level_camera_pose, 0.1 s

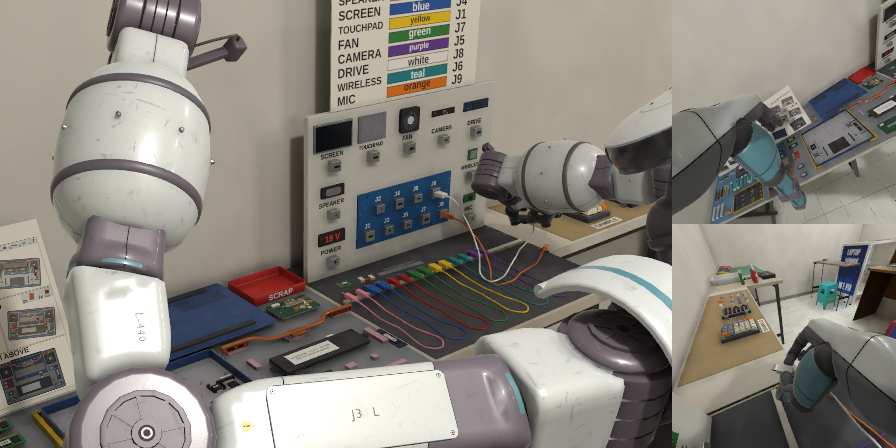R 460 828 2058, 1 81 58, 100 -1 1, 1, tips 24 46 132, 26 78 135, 9 56 78. L -241 405 1097, 0 100 0, 63 0 -78, 119, tips 21 14 152, 30 -130 154, 6 -130 154. Base. Camera 887, 1 38 93, 100 -1 0
R615707765501581558600499501001t500500500i500500500m500500500 L440601524500600500563500422119t500500500i500500500m500500500 B500500500

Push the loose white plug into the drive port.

R618699760495582557600499509000t503517491i503483491
